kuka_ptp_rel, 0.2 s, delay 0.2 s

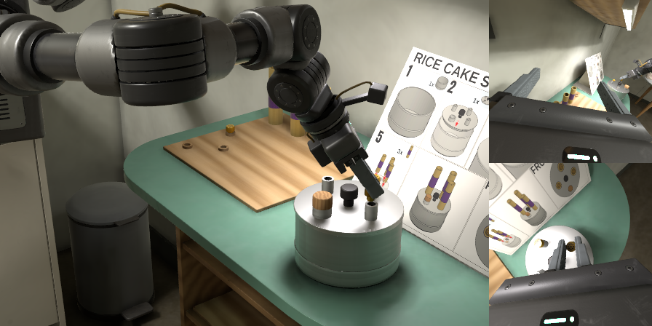R joints 118 64 -120 108 -63 -18 -37, 581 -487 161, 53 -14 -83, -24 -97 1, 18. L joints 54 56 -27 137 -44 -25 -82, 539 192 360, 75 -66 -7, -66 -75 -3, 110. Torso joints 693. Camera 55 -1461 734, 28 85 -44, 95 -32 -1

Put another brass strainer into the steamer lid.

R: PTP_REL {A1 -0.94, A2 0.16, A3 -0.11, A4 0.12, A5 0.85, A6 -0.70, A7 -0.18}
R: GRIP(0.1)
